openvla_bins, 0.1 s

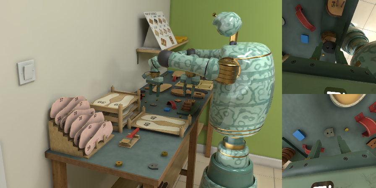R 88 0 1900, -1 95 30, -75 -21 63, 51. L 296 0 1781, -5 93 36, 92 18 -35, 38. Base. Camera 645, 2 -95 -30

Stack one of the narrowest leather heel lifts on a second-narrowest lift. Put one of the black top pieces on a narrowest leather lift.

128 128 128 128 128 128 118 128 130 129 128 128 128 66 128 128 128
